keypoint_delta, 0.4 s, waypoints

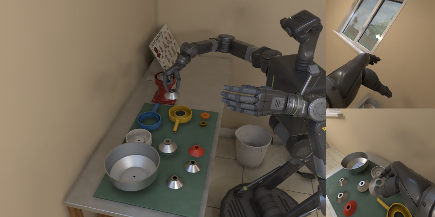R 18 790 1251, 6 79 -61, -100 0 -9, 15, tips 15 25 124, 15 67 126, 7 44 67, -10 42 59, -21 41 53. L 196 463 728, -76 10 64, 63 36 69, 96, tips 15 12 123, 21 -106 124, 4 -106 125, -13 -107 122, -28 -104 102. Base. Camera 1064, -2 59 81, 100 3 0

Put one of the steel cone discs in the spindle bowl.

R493472602478499497508500502t501505499i501495499m500500500r500500500l500500501 L501499501499500499499500499 B500500500
